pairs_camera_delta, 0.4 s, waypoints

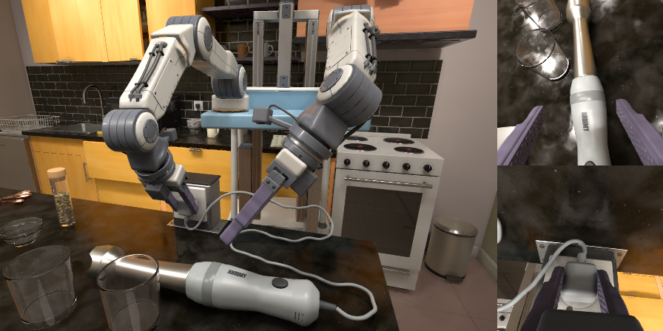R -144 94 619, 16 61 77, -96 -7 26, 35. L -14 93 418, -61 77 19, 25 -4 97, 80. Camera 344, 0 -96 -29

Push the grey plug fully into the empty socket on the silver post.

R: position x=+1 y=+0 z=+5 rotation rx=+1.3 ry=+0.1 rz=-0.6 grip=-10 | L: position x=+0 y=+0 z=+0 rotation rx=-0.1 ry=+0.2 rz=+0.2
